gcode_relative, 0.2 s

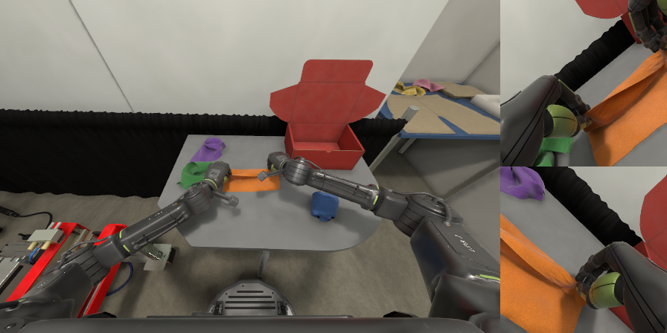R 562 -92 825, 27 6 -96, 94 21 27, 0, tips 15 46 122, 21 58 125, 4 55 124, -12 53 122, -28 55 109. L 537 92 823, 52 -13 -84, -82 20 -54, 0, tips 15 -46 124, 23 -52 126, 3 -45 124, -13 -46 122, -28 -49 110. Base. Head 0 48. Camera 102 0 1361, 67 0 -74, 0 -100 0

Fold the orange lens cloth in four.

T1 G91 G1 X-10.6 Y0.0 Z-7.4 A0.0 B-0.2 C-0.3 S0.0
T2 G91 G1 X-13.6 Y0.0 Z-6.1 A-0.6 B-3.0 C0.4 S0.0
